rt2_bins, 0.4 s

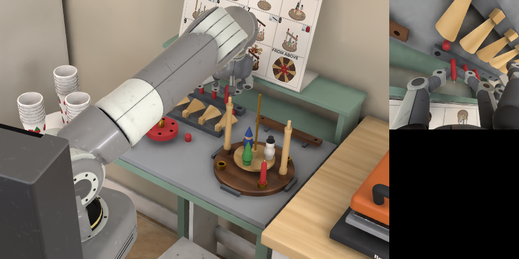R 854 -51 88, 37 19 -91, -29 95 8, 9, tips 0 -18 176, 30 117 162, 0 14 178, -30 114 166. Camera -658 -502 1095, 76 28 -59, 35 -94 2

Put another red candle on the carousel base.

0 127 128 136 128 128 128 255 128 128 128 128 120 133 128 128 128 128 120 133
